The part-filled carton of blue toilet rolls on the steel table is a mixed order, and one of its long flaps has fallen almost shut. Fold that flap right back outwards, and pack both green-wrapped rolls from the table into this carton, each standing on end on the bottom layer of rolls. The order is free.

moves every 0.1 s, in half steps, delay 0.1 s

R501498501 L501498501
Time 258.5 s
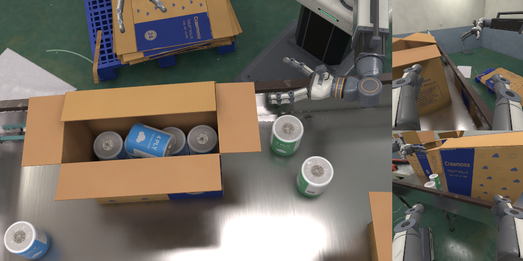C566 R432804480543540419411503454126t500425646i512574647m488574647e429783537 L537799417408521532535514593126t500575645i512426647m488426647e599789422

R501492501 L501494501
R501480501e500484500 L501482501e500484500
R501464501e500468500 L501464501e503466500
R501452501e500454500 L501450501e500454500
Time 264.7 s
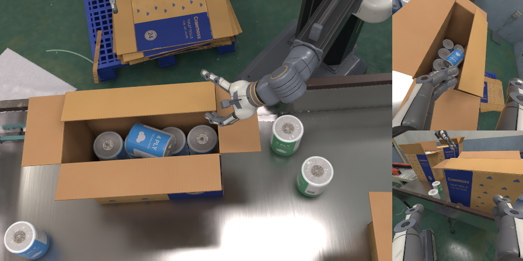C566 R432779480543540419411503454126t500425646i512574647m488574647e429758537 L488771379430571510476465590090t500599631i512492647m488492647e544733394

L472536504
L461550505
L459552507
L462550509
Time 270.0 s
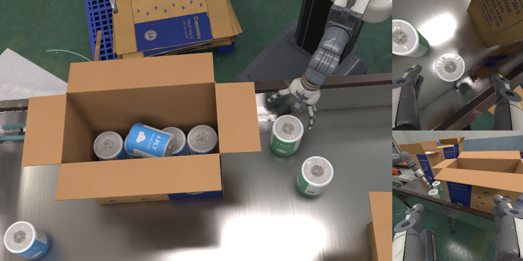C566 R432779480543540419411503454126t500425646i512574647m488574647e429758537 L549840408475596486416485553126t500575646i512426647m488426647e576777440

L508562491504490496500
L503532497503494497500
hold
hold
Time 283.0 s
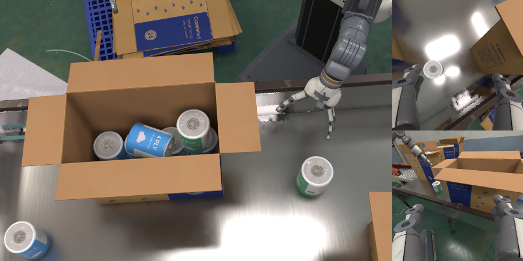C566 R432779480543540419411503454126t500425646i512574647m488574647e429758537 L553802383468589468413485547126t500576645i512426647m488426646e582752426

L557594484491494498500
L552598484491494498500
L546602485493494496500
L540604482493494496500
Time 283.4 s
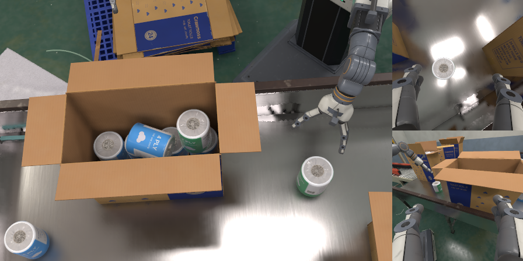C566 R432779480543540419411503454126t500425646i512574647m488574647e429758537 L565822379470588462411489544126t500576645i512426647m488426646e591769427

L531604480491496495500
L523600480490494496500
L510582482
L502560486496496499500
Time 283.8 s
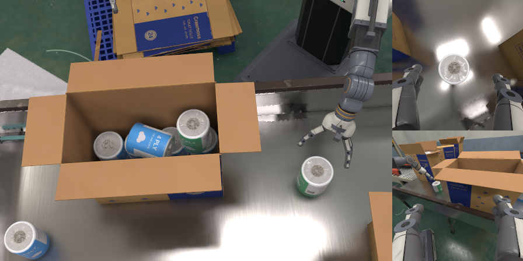C566 R432779480543540419411503454126t500425646i512574647m488574647e429758537 L572844375474586456409494542126t500576645i512426647m488426646e594787426

L500530492
hold
L501496501499500499500
hold
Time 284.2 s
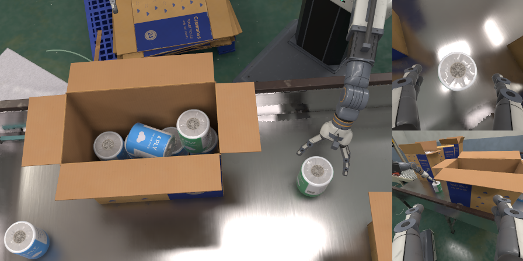C566 R432779480543540419411503454126t500425646i512574647m488574647e429758537 L572853373475585454409495540126t500576645i512426647m488426646e593794425

hold
L498514496t500495500i500505500m500505500
L497532492t500494500
L494550486t500495500m500505500
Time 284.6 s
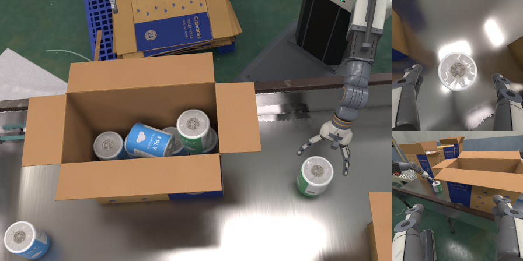C566 R432779480543540419411503454126t500425646i512574647m488574647e429758537 L572853373476585453409496540126t500574645i512427647m488427647e593795425

L495556485t500496500i500504499m500505500
L495552485t500496500i500504500m500505500
L497538489i500504500m500505500
L498520496t500497500i500505500m500504500
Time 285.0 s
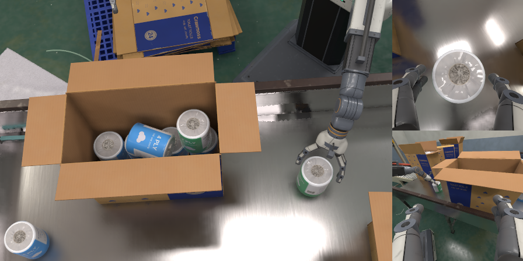C566 R432779480543540419411503454126t500425646i512574647m488574647e429758537 L570865369476585453409496540116t500567645i512434647m488435647e592804421

Lt500497500m500504500
Lt500497500i500504500m500504500
Lt500497500i500504500m500504500
Lt500501500i500504500m500504500
Lt500502500i500504500m500504500
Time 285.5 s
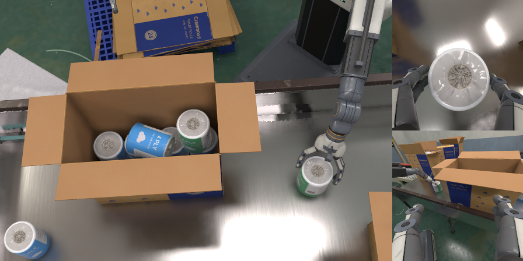C566 R432779480543540419411503454126t500425646i512574647m488574647e429758537 L570868369476585453409496540105t500563645i512440647m488441647e591806420

Li500504500m500505500
Li500504500m500505500
Li500504500m500499500
Li500505500
L500494500t500498500i500499500m500501500
L501470501t500488501i500505500m500508500
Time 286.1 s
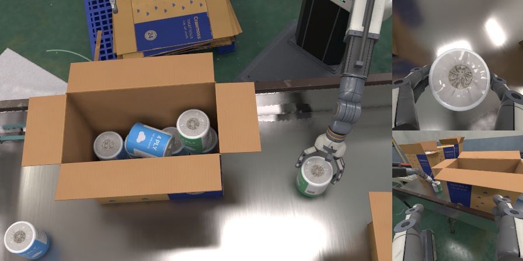C566 R432779480543540419411503454126t500425646i512574647m488574647e429758537 L570867369476585453409496540104t500566645i512446647m488444647e591806420

L500440503t500480502i500512501m500514501
L496410504501500501500t500476501i500518500m500518500
L490392505500500503500i500518500
L486382504500498503500t500476501i500520500m500519500
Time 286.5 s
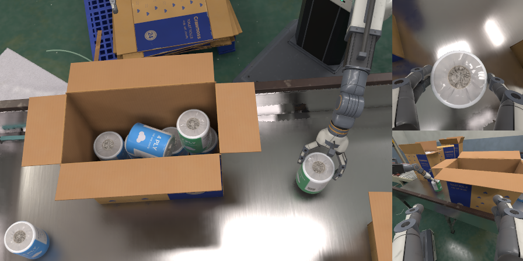C566 R432779480543540419411503454126t500425646i512574647m488574647e429758537 L569854369475585454409495540097t500561646i512446647m488446646e591798421

L483382504
L480384504500500503500
L479386505500500503500
L478386504
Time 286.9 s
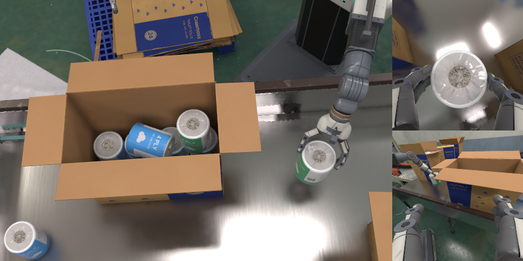C566 R432779480543540419411503454126t500425646i512574647m488574647e429758537 L565830370474585454408494539097t500561646i512447647m488446646e589779422

L476386506500500503500
L473386506
L473386506502500504500
L471388506
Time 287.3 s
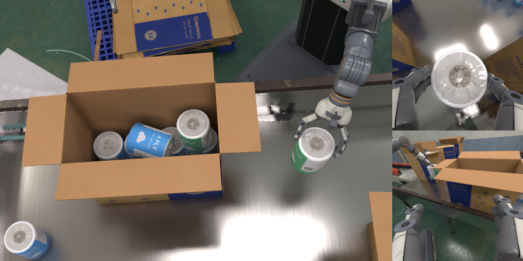C566 R432779480543540419411503454126t500425646i512574647m488574647e429758537 L560807371473585454408492539096t500561646i512447647m488447647e586761423

L468388506500498503500
L463390505500498503500
L461390505
L452394505500500506500
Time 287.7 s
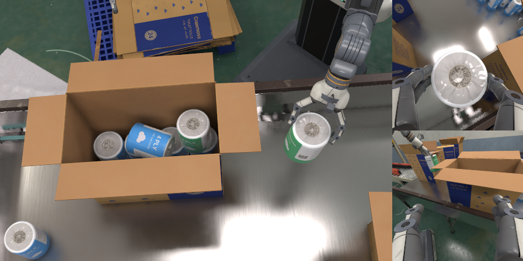C566 R432779480543540419411503454126t500425646i512574647m488574647e429758537 L553785372472585454408490538096t500560646i512447647m488447647e580742422

L445398504
L434406505500500506500
L425414506500500506500
L415426505500498506500
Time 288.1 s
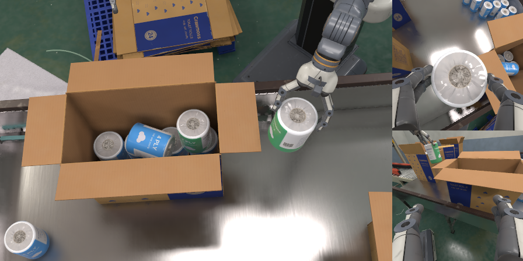C566 R432779480543540419411503454126t500425646i512574647m488574647e429758537 L540765373470584455408487538096t500561646i512447647m488447647e571725421

L407438505499498507500
L398454503499500507500
L393468503500500508500
L388482502500500508500
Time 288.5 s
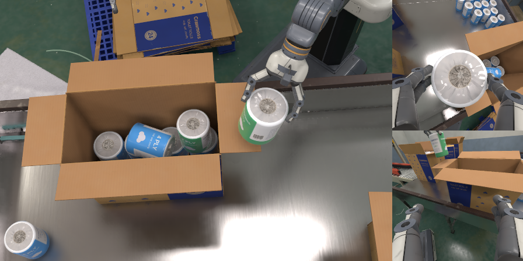C566 R432779480543540419411503454126t500425646i512574647m488574647e429758537 L520754373467583454408484537096t500561646i512447647m488447647e556715421

L388492502498498509500
L390500503498498509500
L390506503499500510500
L391510502500500508500
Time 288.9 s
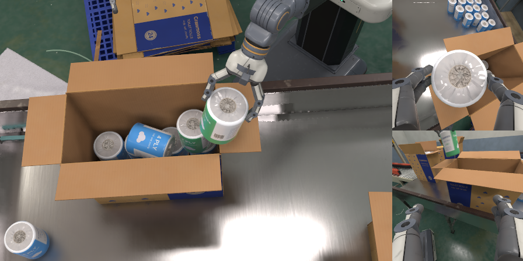C566 R432779480543540419411503454126t500425646i512574647m488574647e429758537 L496753374463581454409479536096t500560646i512447647m488447647e537713420

L397512501499500507500
L415510502497500506500
L439506502499500504500
L470500503
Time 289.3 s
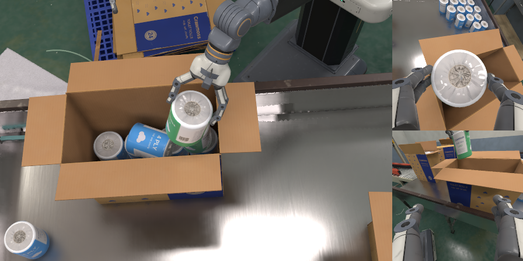C566 R431779480543540419411503454126t500425646i512574647m488574647e429758537 L476756374460579453410476536097t500561646i512447647m488447647e519716419

L492498503500500503500
hold
hold
hold
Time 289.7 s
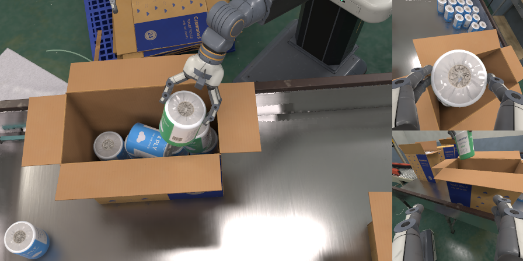C566 R432779480543540419411503454126t500425646i512574647m488574647e429758537 L473756374459579454410474535098t500561646i512447647m488446646e516717419

hold
hold
hold
L504494501
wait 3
L491520498497500500500
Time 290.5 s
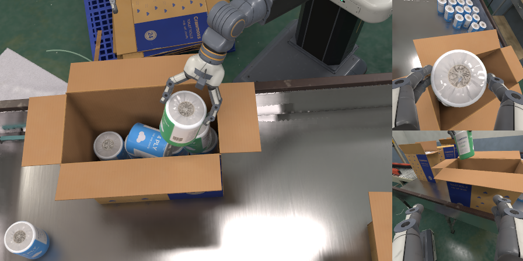C566 R432779480543540419411503454126t500425646i512574647m488574647e429758537 L473756374459579454410474535098t500561646i512447647m488446646e516717419

L483544495496500502500
L480568495494502500500
L484574494
L488578495496502499500
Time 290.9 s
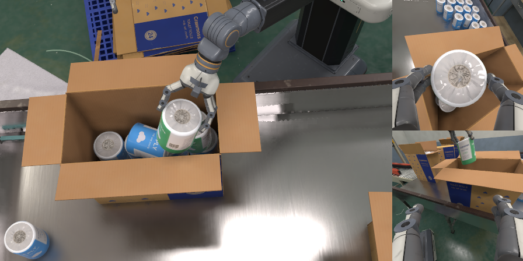C566 R431779480543540419411503454126t500425646i512574647m488574647e429758537 L470767373459577452410476537098t500561646i512447647m488446646e514725419

L490576496497500497500
L493574499498500496500
L494570500498502496500
L497568500498502496500
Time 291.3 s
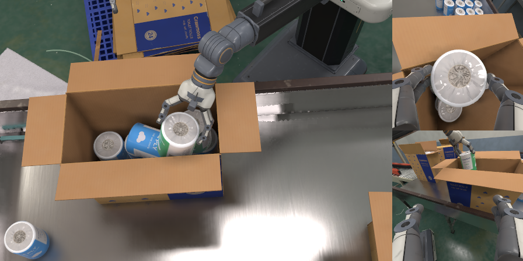C566 R431779480543540419411503454126t500425646i512574647m488574647e429758537 L467783372461578451410478538098t500561646i512447647m488446646e511739419

L500568500498502496500
L501568501500500494500
L503566500500500492500
L503566500500500492500
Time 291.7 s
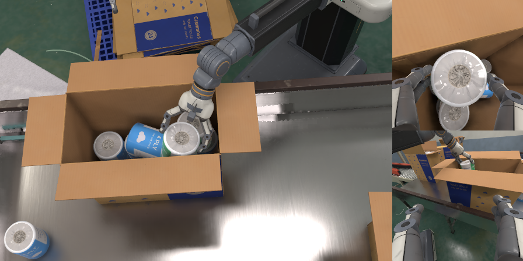C566 R432779480543540419411503454126t500425646i512574647m488574647e429758537 L467798372463579450410482539098t500561646i512447647m488446646e509751419

L504566501501502493500
L504562501501502493500
L506558500502502491500
L506552500502500491500
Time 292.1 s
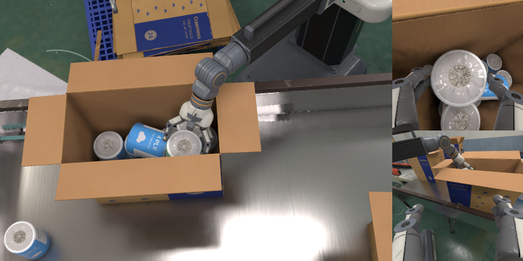C566 R432779480543540419411503454126t500425646i512574647m488574647e429758537 L467813372467581451409487540098t500561646i512447647m488446646e507762418

L506548500501500493500
L504544501501500493500
L506538500501502493500
L506532500503502494500
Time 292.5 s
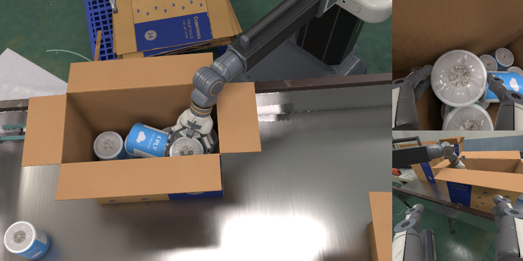C566 R432779480543540419411503454126t500425646i512574647m488574647e429758537 L468823371472583452409492540098t500561646i512447647m488446646e505771417

L506528500501500496500
L504522501501500496500
L504516501
hold
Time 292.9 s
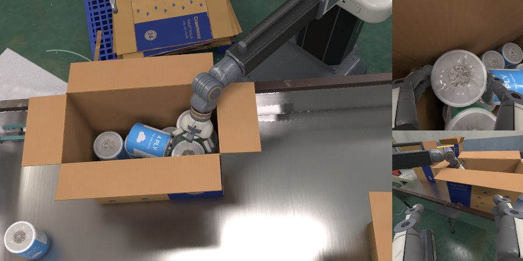C566 R432779480543540419411503454126t500425646i512574647m488574647e429758537 L469829371475585453409495540098t500561646i512447647m488446646e504776416

hold
L501502501
hold
hold
hold
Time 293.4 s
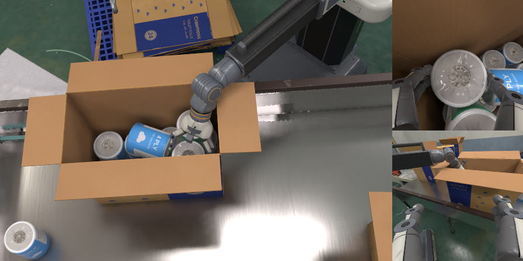C566 R432779480543540419411503454126t500425646i512574647m488574647e429758537 L469830371475585453409496540098t500562645i512447647m488446646e504777416

L501496501
hold
hold
hold
L501496501500500500500
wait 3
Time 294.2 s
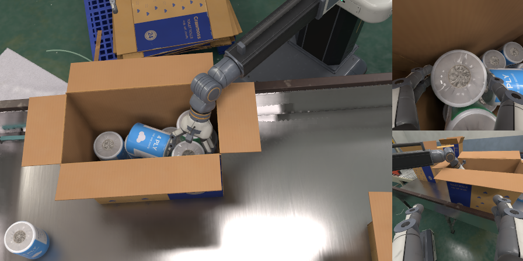C566 R431779480543540419411503454126t500425646i512574647m488574647e429758537 L469830371476585453409496540098t500561645i512447647m488446646e503776416

Lt500483501i500513500m500513500
Lt500495500i500504500m500504500
Lt500501500i500499500m500499500
Lt500502500i500498500m500498500
Lt500503500i500497500m500497500
Lt500503500i500495500m500495500
Lt500506500i500490500m500490500
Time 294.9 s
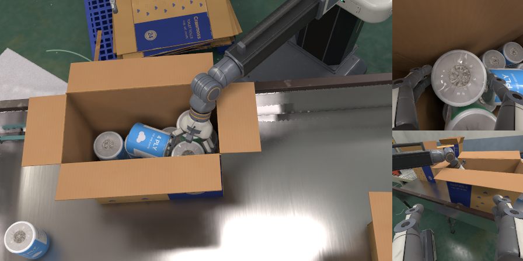C566 R432779480543540419411503454126t500425646i512574647m488574647e429758537 L469830371475585453409496540104t500565645i512444647m488444646e504776416

Lt500503500
Lt500500501
hold
hold
Lt500499500
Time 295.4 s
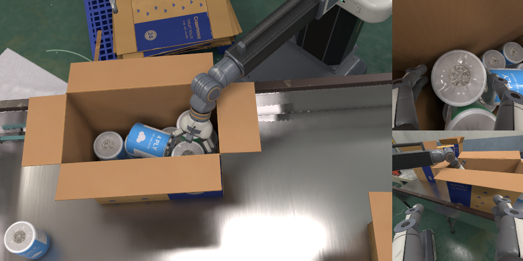C566 R432779480543540419411503454126t500425646i512574647m488574647e429758537 L469830371475585453409496540116t500568646i512435647m488434646e504776416

L503494500
L501478501499500504500
L501458501499498507500
L500442503498498509500
L497430503498498511500
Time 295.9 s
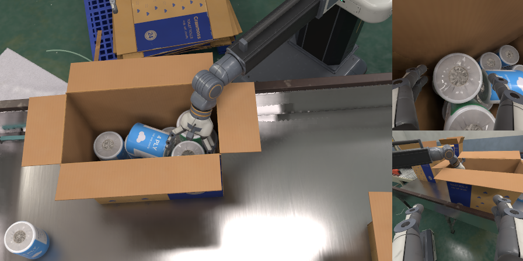C566 R432779480543540419411503454126t500425646i512574647m488574647e429758537 L468824371473584452408493540116t500567646i512435647m488434646e505773417

L497422503496500513500
L499412501496500513500
L499402501498498511500
L500394503499498513500
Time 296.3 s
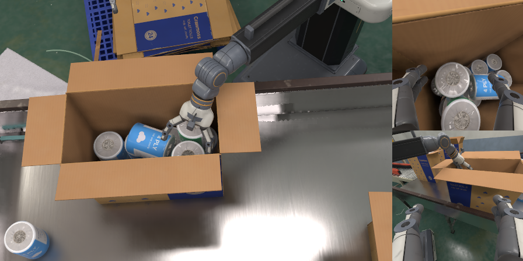C566 R432779480543540419411503454126t500425646i512574647m488574647e429758537 L467808372466580451409486540116t500567646i512435647m488434646e507762418

L501390501501498511500
L506390503499498510500
L509390505499502507500
L516394512497506503500
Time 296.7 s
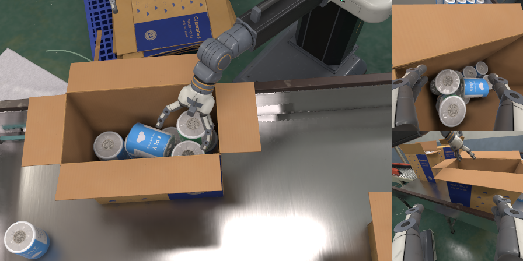C566 R431779480543540419411503454126t500425646i512574647m488574647e429758537 L467786372461577450410479538116t500567646i512435647m488434646e510745419

L528402523493516496500
L540414539488526492500
L552426552485532489500
L564438560485532487500
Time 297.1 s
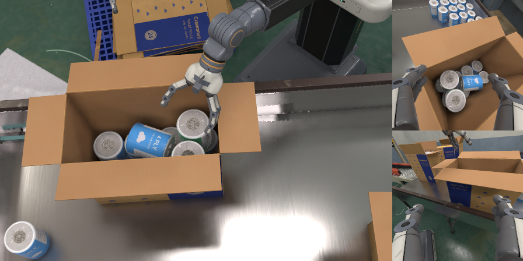C566 R432779480543540419411503454126t500425646i512574647m488574647e429758537 L473767377457576451416485551116t500567646i512435647m488434646e517729422

L570454566487528488500
L570466568488526489500
L560480559490520491500
L546486544493514493500
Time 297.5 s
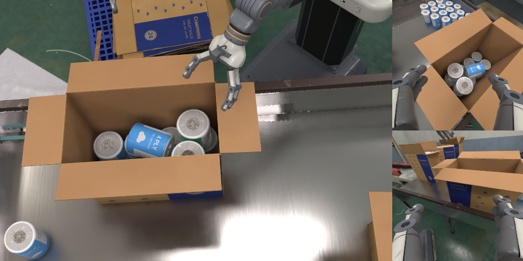C566 R432779480543540419411503454126t500425646i512574647m488574647e429758537 L487758391453574453427497568116t500567646i512435647m488434646e532723434

L525494523497508497500
L509496508
L501498501
hold
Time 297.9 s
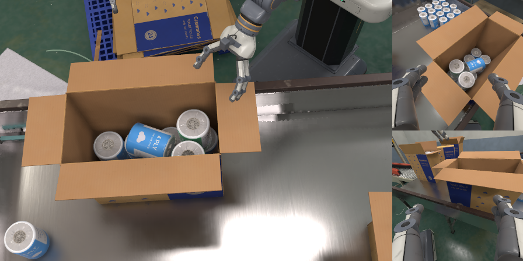C566 R432779480543540419411503454126t500425646i512574647m488574647e429758537 L491758395452574453430500572116t500567646i512435647m488434646e538722439

hold
hold
hold
hold
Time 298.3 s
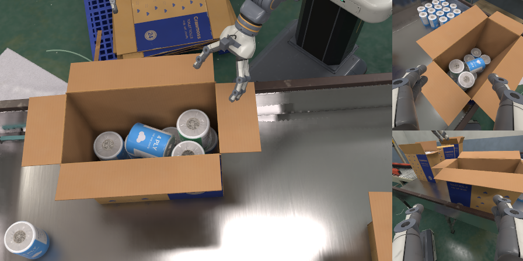C566 R432779480543540419411503454126t500425646i512574647m488574647e429758537 L491758395452574454430500572116t500567646i512435647m488434646e538722439

hold
hold
hold
hold
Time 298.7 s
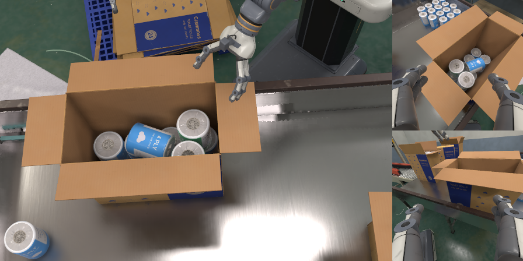C566 R432779480543540419411503454126t500425646i512574647m488574647e429758537 L491758395452574454430500572116t500567646i512435647m488434646e538722439

done
